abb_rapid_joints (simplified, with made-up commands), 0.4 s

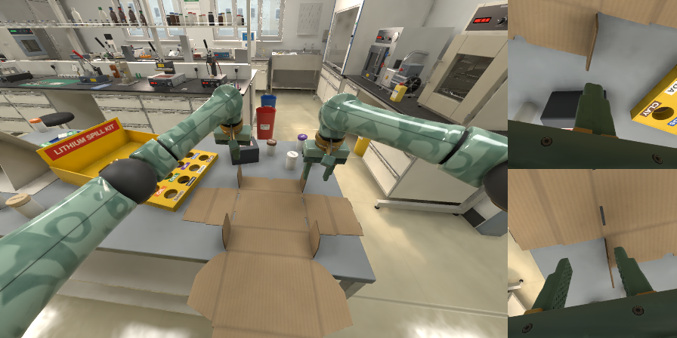R joints 103 26 -89 77 122 -108 -95, 603 -142 952, 9 0 -100, -2 100 0, 52. L joints 87 10 -53 58 93 -123 -102, 678 123 959, 23 -1 -97, 0 100 -1, 0. Torso joints 258. Base. Head 6 39. Camera 186 9 1304, 77 8 -63, 11 -99 0
T_ROB_R: MoveAbsJ [103.3,25.7,-89.1,77.4,122.0,-107.8,-94.9], v10, fine, tool0;
T_ROB_R: g_MoveTo 51.7;
T_ROB_L: MoveAbsJ [87.2,9.9,-52.9,57.5,93.0,-122.8,-101.9], v10, fine, tool0;
T_ROB_L: g_MoveTo 0.0;
Set_torso [258.3];
Set_base [0.0,0.0,0.0];
Set_head [6.0,39.0];

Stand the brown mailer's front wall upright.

T_ROB_R: MoveAbsJ [103.6,26.3,-92.0,85.0,132.0,-111.3,-86.2], v200, fine, tool0;
T_ROB_R: g_MoveTo 110.0;
T_ROB_L: MoveAbsJ [86.0,5.8,-53.9,48.5,82.8,-110.9,-111.4], v150, fine, tool0;
Set_base [0.0,-0.1,0.0];
Set_head [5.9,39.0];
